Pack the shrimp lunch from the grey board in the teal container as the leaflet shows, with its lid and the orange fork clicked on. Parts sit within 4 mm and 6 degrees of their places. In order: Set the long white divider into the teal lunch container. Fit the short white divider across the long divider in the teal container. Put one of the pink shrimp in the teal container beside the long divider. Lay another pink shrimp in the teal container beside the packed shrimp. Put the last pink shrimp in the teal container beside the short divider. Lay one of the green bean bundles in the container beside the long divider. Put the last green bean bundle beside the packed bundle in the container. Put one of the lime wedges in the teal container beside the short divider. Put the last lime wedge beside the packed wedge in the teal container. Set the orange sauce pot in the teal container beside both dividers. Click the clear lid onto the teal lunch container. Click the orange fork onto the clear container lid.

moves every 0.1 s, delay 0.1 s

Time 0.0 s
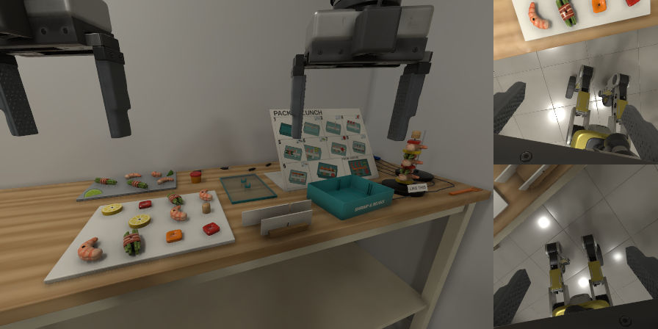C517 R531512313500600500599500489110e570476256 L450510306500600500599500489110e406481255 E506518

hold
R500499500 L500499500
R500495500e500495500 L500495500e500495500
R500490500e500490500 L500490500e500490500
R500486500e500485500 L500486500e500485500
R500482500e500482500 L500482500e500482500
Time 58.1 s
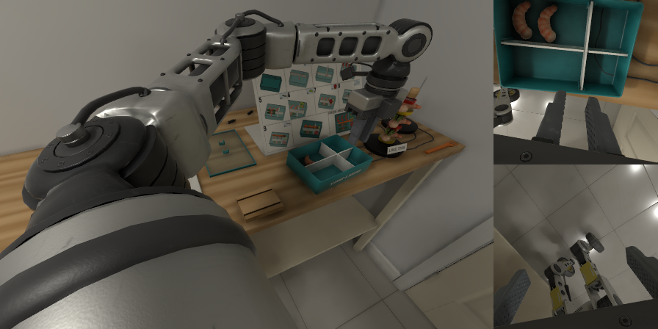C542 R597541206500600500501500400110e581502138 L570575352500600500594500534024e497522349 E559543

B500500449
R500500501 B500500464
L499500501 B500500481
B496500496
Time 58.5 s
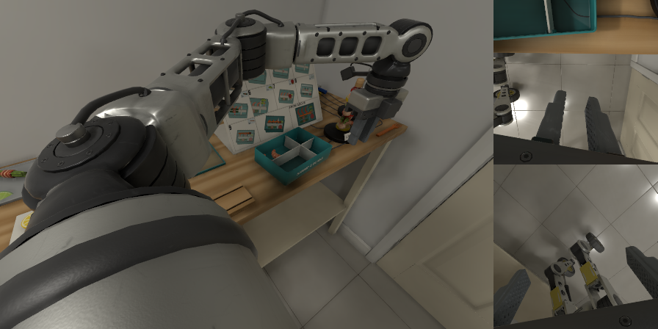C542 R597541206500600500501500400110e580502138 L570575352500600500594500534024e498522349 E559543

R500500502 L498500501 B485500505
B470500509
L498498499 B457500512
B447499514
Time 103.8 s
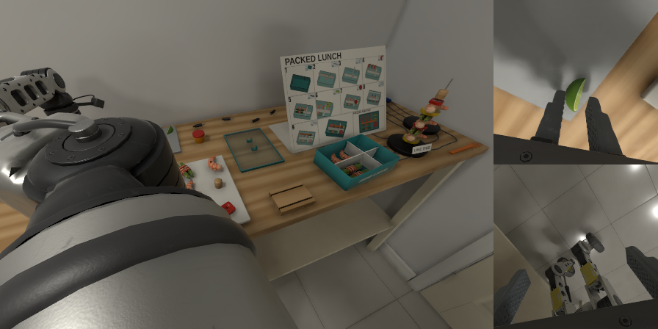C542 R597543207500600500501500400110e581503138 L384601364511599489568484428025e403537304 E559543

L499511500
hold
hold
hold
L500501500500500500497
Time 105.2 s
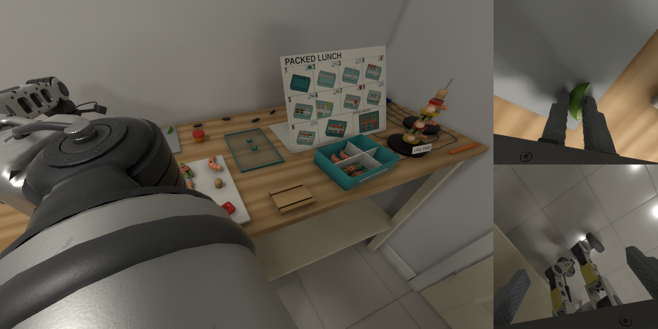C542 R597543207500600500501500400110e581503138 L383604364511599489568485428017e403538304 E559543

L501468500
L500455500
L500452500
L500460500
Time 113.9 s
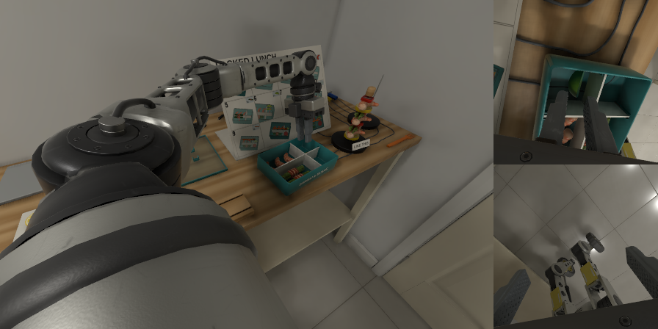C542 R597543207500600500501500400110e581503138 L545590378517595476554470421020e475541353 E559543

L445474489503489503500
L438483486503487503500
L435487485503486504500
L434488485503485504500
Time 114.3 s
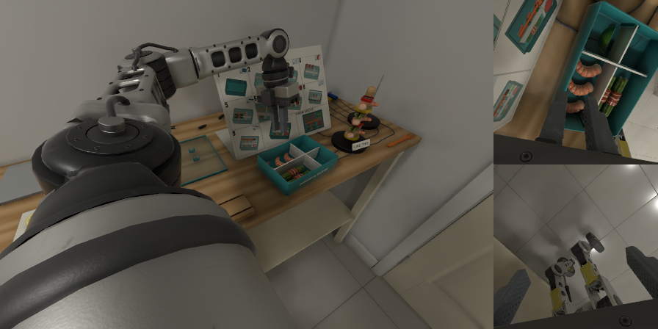C542 R597543207500600500501500400110e581503138 L521580374517597484568476431020e452535350 E559543

L434488485503485504500e441485468
L434488485502486504500e446490463
L433489487502486505500
L432491490502485505500
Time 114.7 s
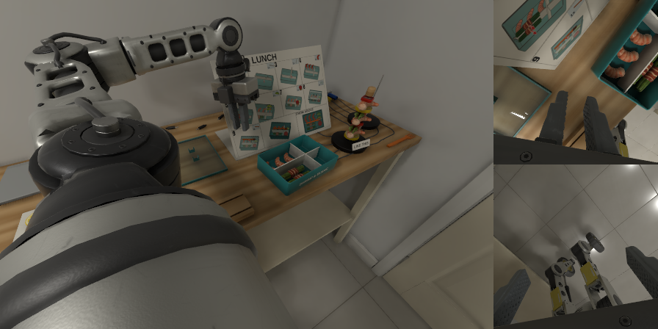C542 R597543207500600500501500400110e581503138 L489574367513599493584485448020e421528332 E559543

L431494493502485505500
L432496497501485505500
L431499501501485506500e477496461
L431502505501485506500
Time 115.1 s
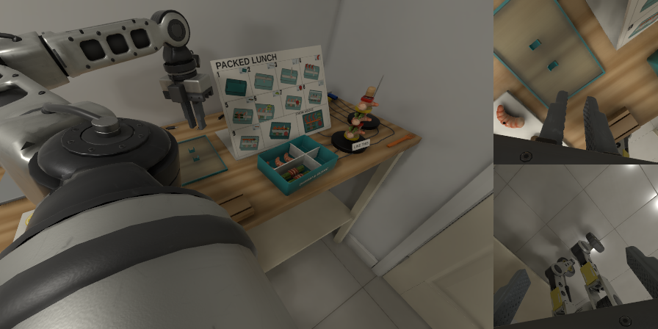C542 R597543207500600500501500400110e581503138 L463572365508600497594491466020e410525317 E559543

L432505509501485505500
L432507513501486505500
L433510517501486506500
L435512520501486506500
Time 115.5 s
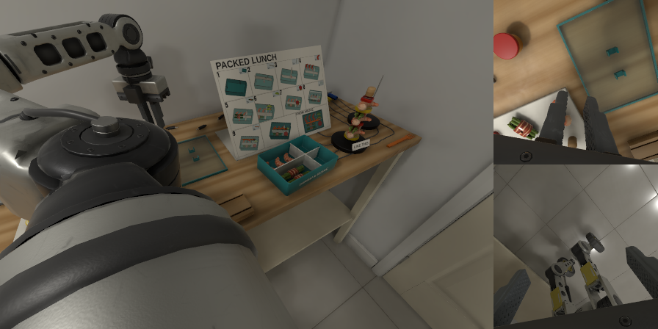C542 R597543207500600500501500400110e581503138 L434575370501600500599499487020e404523305 E559543

L436514522500485506500e502503506
L436514522500485506500
L437514523500486506500
L438514522500487506500
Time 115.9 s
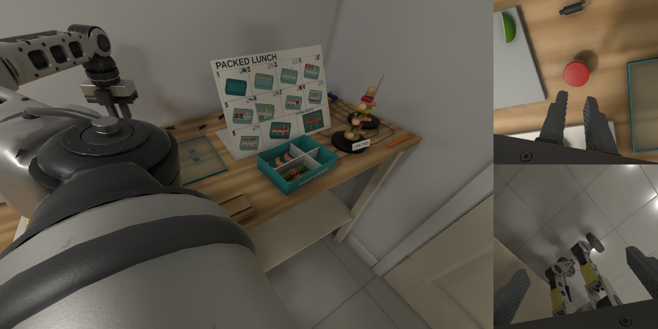C542 R597543207500600500501500400110e581503138 L402581380493600499599508512020e405524308 E559543

L446514520500488505500
L454514518500490504500
L460515516500491504500
L470522512500493503500
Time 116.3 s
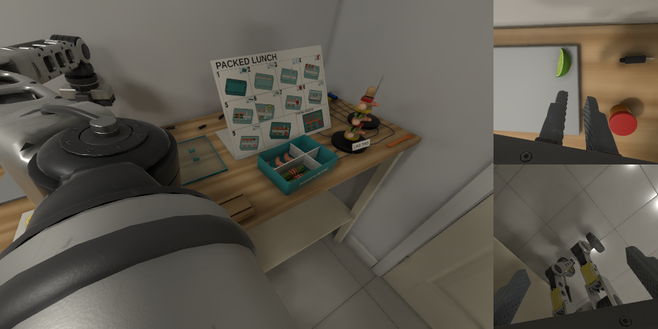C542 R597543207500600500501500400110e581503138 L383586386488599496596513526020e410527317 E559543

L481525509500496502500
L491520507500498502500
L498511504
hold
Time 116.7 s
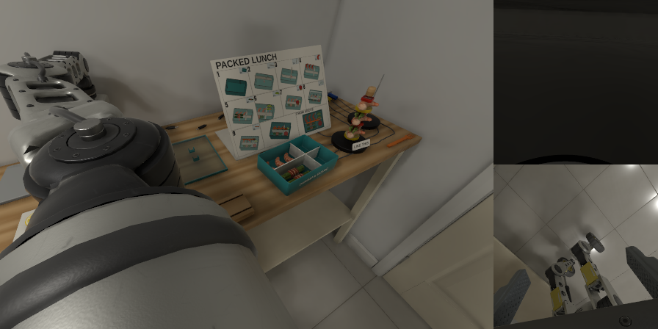C542 R597543207500600500501500400110e581503138 L375595389485599495594515531020e417533328 E559543

L500501500
hold
hold
L502505498500503500505
L504509496500506500500
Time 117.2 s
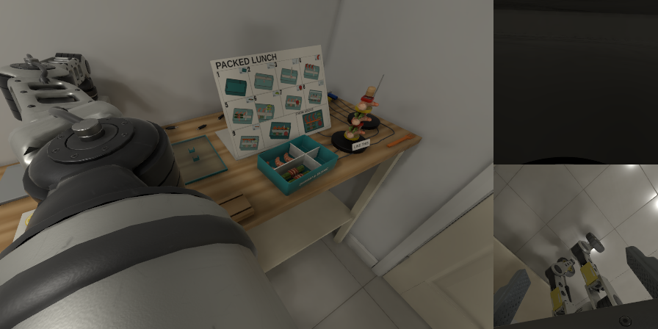C542 R597543207500600500501500400110e581503138 L376596389485599495594516531022e417534327 E559543

L504513496
L502515499
L501513500
L500509500
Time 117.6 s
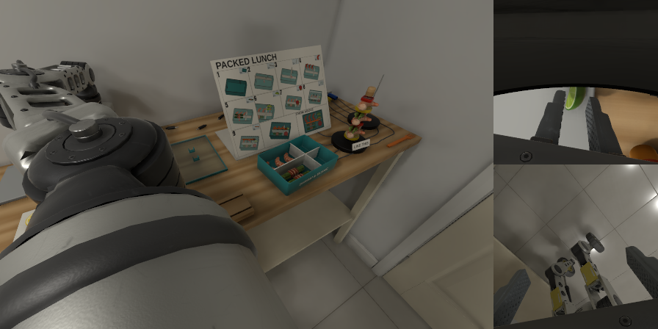C542 R597543207500600500501500400110e581503138 L377602388485599496595516526025e415536325 E559543

hold
L500501500
hold
hold
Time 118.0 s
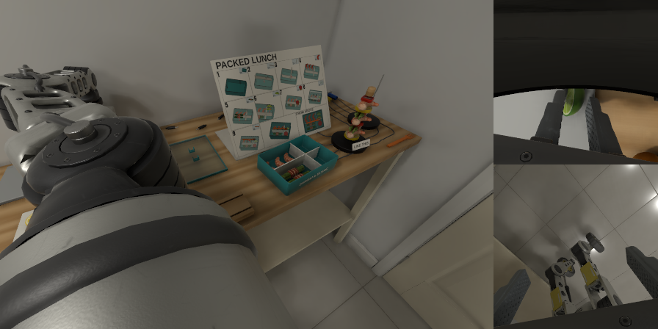C542 R597543207500600500501500400110e581503138 L377603388485599496595516526025e415537325 E559543

L500500500500500500497
hold
hold
L500500500500500500497
hold
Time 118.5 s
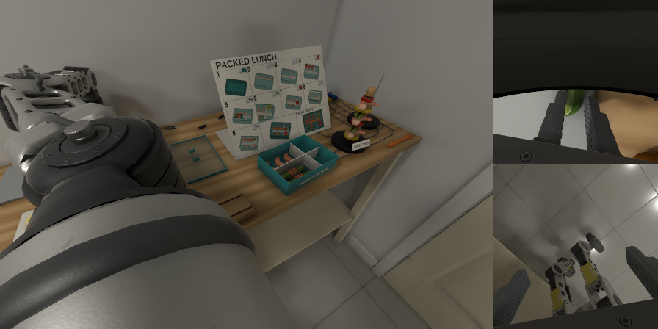C542 R597543207500600500501500400110e581503138 L377603388485599496595516526019e415537326 E559543

L500500500500500500497
hold
L500500500500500500497
hold
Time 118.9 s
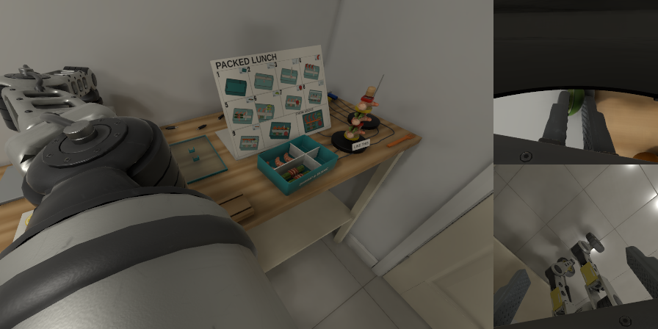C542 R597543207500600500501500400110e581503138 L377603388485599496595516526016e415537326 E559543

hold
L500497500
L500486500
L502475499500502500500
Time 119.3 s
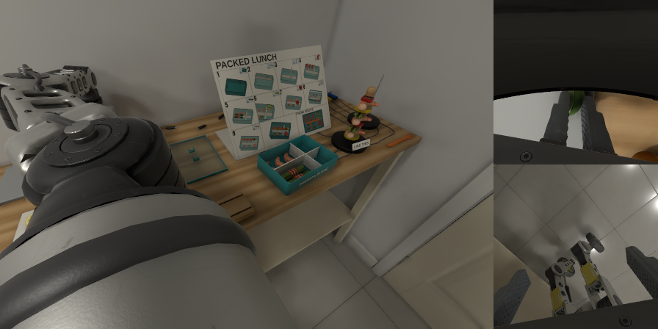C542 R597543207500600500501500400110e581503138 L377602388485599496595516526015e415536325 E559543

L512467496500509499500
L523464492500517498500
L534470488500526498500
L543482485500533497500
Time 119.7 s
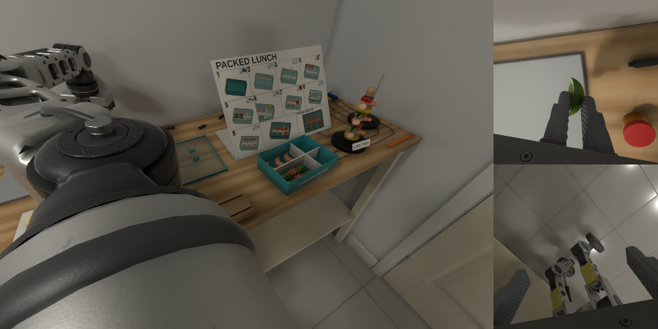C542 R597543207500600500501500400110e581503138 L383588385486599499599514509015e410529318 E559543

L550490483500537496500
L554494481499540496500
L556495480498541496500
L556495480497541496500
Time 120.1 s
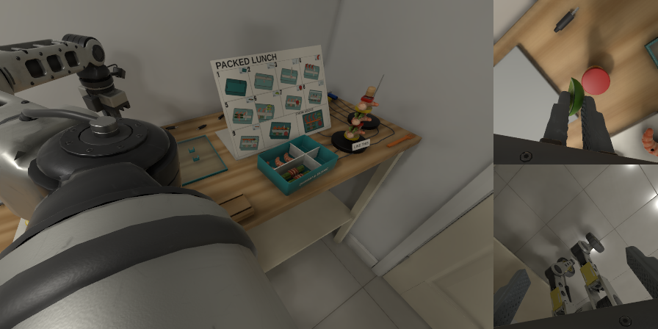C542 R597543207500600500501500400110e581503138 L408583377492600505585510449015e403524303 E559543

L556495480497541496500
L556495480496542496500
L556495481496542497500
L556496483496541498500e503504511
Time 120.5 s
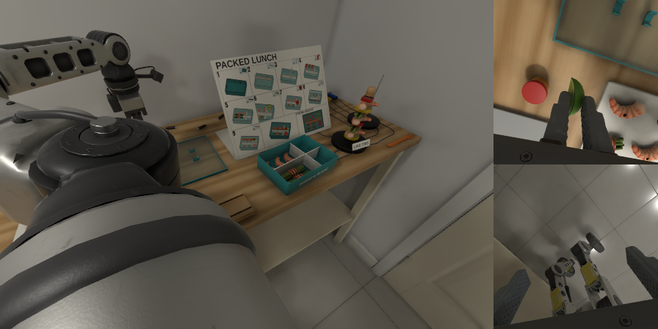C542 R597543207500600500501500400110e581503138 L428581369498600504547504412015e402524300 E559543

L556497485496541499500
L555498488495541499500
L554498490495541500500
L554499493496540500500
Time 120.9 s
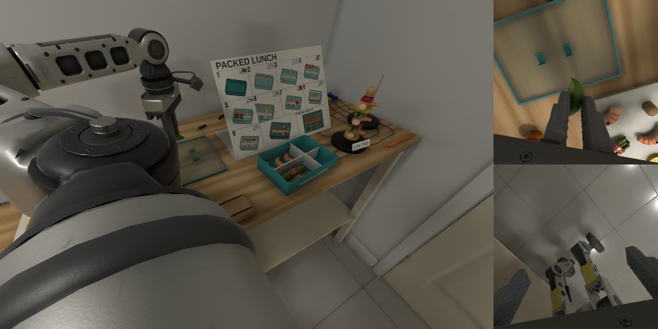C542 R597543207500600500501500400110e581503138 L452579363499600498487498401015e405525308 E559543

L554500496497540501500e524506541
L554502499497541501500e530508544
L555502502497541502500e537509546
L554503505497540503500e541510544
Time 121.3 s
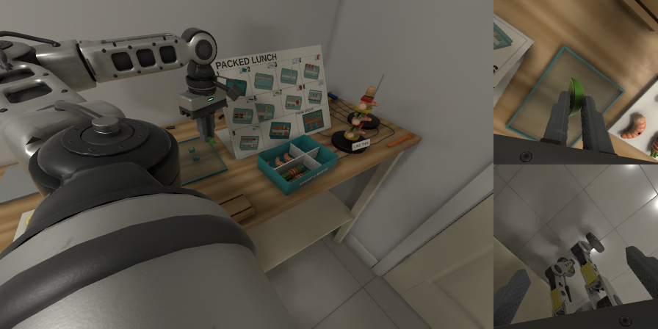C542 R597543207500600500501500400110e581503138 L479580362494600494427492432015e419527330 E559543

L554504508498540503500
L554505511499540503500
L555506512499541503500
L555507513500541503500
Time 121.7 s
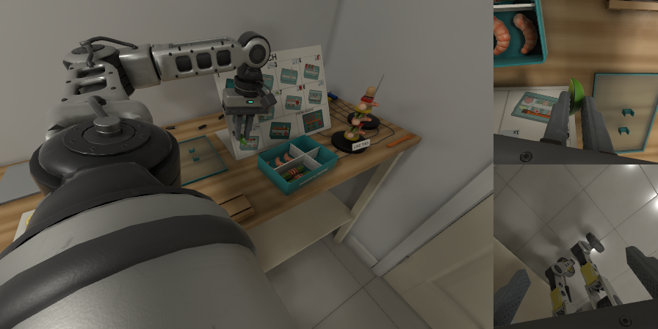C542 R597543207500600500501500400110e581503138 L499581365487599497403486478015e435531343 E559543

L555507514500541503500
L555506514501541503500
L556506514502541503500
L556506514503541503500e551504505
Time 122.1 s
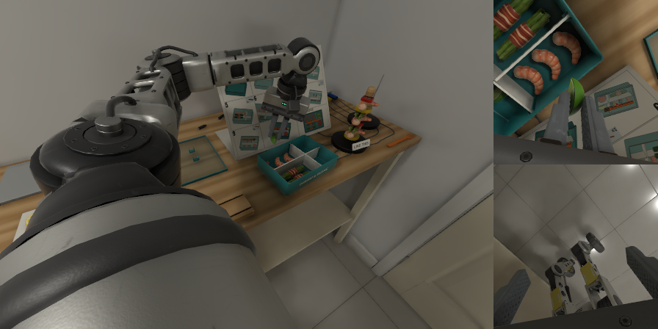C542 R597543207500600500501500400110e581503138 L523584371483598507409481537015e459536352 E559543

L551506514503537502500e547500502
L542504512502530501500
L530503509502521501500
L518501505502513500500
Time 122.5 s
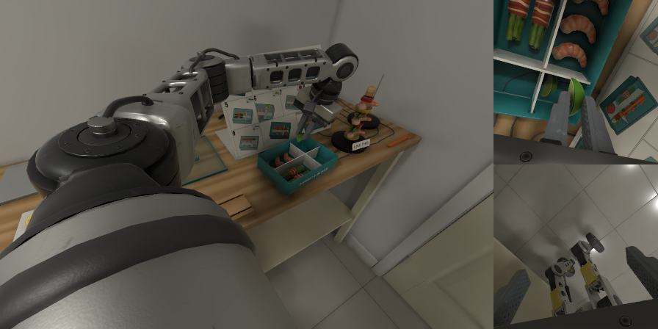C542 R597543207500600500501500400110e581503138 L543586376485597517439477576015e479537353 E559543

L509501503501507500500
hold
hold
hold
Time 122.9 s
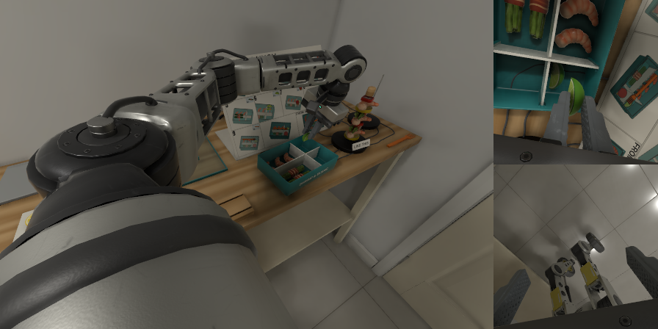C542 R597543207500600500501500400110e581503138 L547587377486597520446476581015e484537352 E559543

hold
hold
L499499500
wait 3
L500507501499500499500
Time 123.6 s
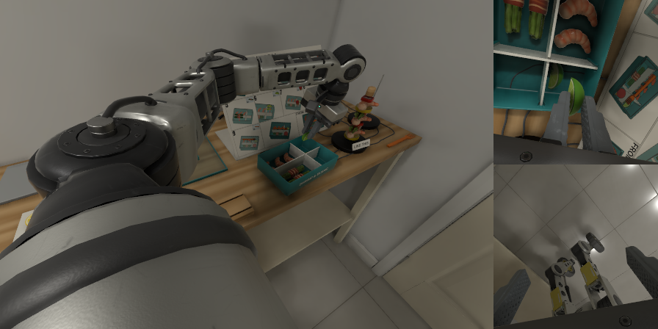C542 R597543207500600500501500400110e581503138 L546586377486597520446476581015e483537352 E559543

L499515502
L498523504499500499500
L497527505
L497526505
